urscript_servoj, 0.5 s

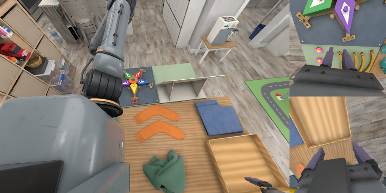R joints 41 -12 9 79 -36 -115 34, 626 -158 220, 14 2 -99, -2 -100 -2, 94. L joints 143 64 82 115 44 3 -97, -89 603 121, 0 0 -100, -9 -100 0, 30. Torso joints 548. Base. Head 86 63. Camera 164 63 781, 3 45 -89, 100 -7 0
servoj([0.7140, -0.2169, 0.1508, 1.3755, -0.6255, -2.0032, 0.5912]) # right
rq_move(0) # right
servoj([2.5009, 1.1150, 1.4364, 2.0128, 0.7618, 0.0470, -1.7008]) # left
rq_move(173) # left
set_torso([0.548])
set_base([0.000, 0.000, 0.0000])
set_head([1.4996, 1.0986])

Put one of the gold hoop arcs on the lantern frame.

servoj([0.7173, -0.2164, 0.1506, 1.3719, -0.6251, -1.9991, 0.5917]) # right
servoj([2.5013, 1.1112, 1.4400, 2.0137, 0.7593, 0.0469, -1.6984]) # left
set_base([-0.078, -0.030, 0.1365])
